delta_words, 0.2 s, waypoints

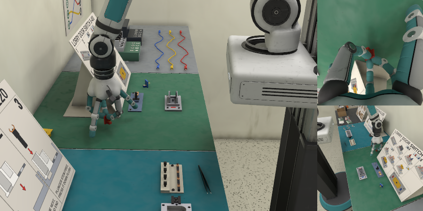R -158 584 1143, 0 100 9, -82 -5 57, 4, tips 0 -9 132, 102 -33 138, 7 9 133, -6 8 133, -103 -33 138. Camera 1442, 1 43 90, 100 -1 0

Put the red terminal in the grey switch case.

R up 9 tipaway 0 close 4t500502498i495502503m497497497r502497497l503501502
